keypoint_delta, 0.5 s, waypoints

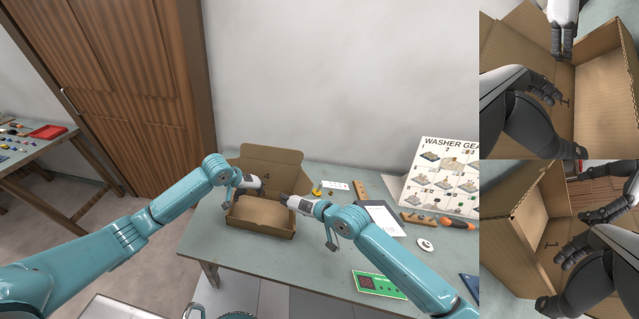R 205 548 351, 13 79 60, -92 -13 38, 53, tips 15 13 124, 21 81 126, 4 81 125. L 30 512 363, -7 99 16, -93 0 -37, 75, tips 15 -2 124, 21 -91 125, 4 -92 125. Base. Head 13 42. Camera 632, 0 67 74, 100 0 0

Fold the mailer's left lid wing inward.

R451462522506529414519538455t500497500i500502500m500502500 L464498477484477583496487537t500500500i500500500m500500500 B500500500
